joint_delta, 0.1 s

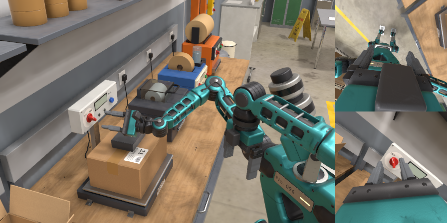R joints 1 115 -10 112 5 -55 -114, 513 -561 326, 81 -59 4, -43 -54 73, 45. L joints 153 3 -100 77 -28 100 -106, 279 -49 403, 0 0 -100, 0 -100 0, 94. Torso joints 258. Camera 770 499 961, -38 -78 -49, -90 44 1

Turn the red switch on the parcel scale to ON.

R438511549491564420497500 L500501500501500500500500
